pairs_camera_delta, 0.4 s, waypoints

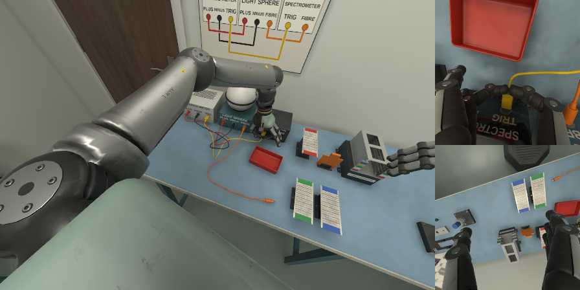R 459 73 332, 0 63 78, -84 -43 34, 126, tips 0 -75 145, 23 74 147, 0 74 147, -23 74 147. L 217 -32 773, 14 73 67, -91 -18 38, 0, tips 0 11 129, 23 -78 145, 0 -5 131, -23 -78 145. Base. Head 33 51. Camera 1476, 0 -63 -78

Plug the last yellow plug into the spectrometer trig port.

R: position x=+0 y=+0 z=+1 rotation rx=-0.1 ry=+0.0 rz=+0.0 | L: position x=+3 y=-5 z=+1 rotation rx=+0.1 ry=+0.0 rz=-0.1 thumb thumb_x=+0 thumb_y=-8 thumb_z=-4 index index_x=+0 index_y=+0 index_z=+0 middle middle_x=+0 middle_y=+12 middle_z=-8 ring ring_x=+0 ring_y=+0 ring_z=+0
